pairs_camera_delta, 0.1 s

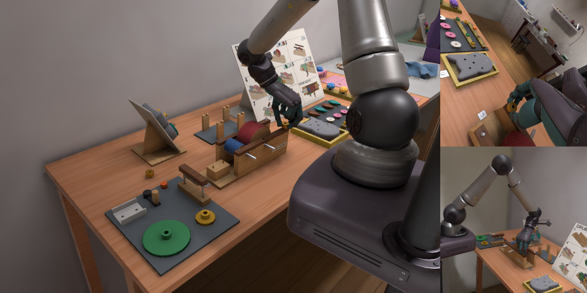R 198 -73 1008, 0 85 52, 94 17 -29, 13, tips 6 33 123, 25 59 124, 6 64 125, -10 43 56, -22 42 51. Base. Camera 556, 0 -86 -52

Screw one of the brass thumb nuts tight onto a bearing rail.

position x=+0 y=+0 z=-1 rotation rx=-0.6 ry=+17.2 rz=+10.3 grip=-13 thumb thumb_x=+22 thumb_y=+27 thumb_z=-12 index index_x=-3 index_y=-9 index_z=-4 middle middle_x=+0 middle_y=-15 middle_z=-7 ring ring_x=+0 ring_y=+0 ring_z=+0 little little_x=+1 little_y=-1 little_z=+1 | base forward=+0 left=+0 turn_left=+0.0
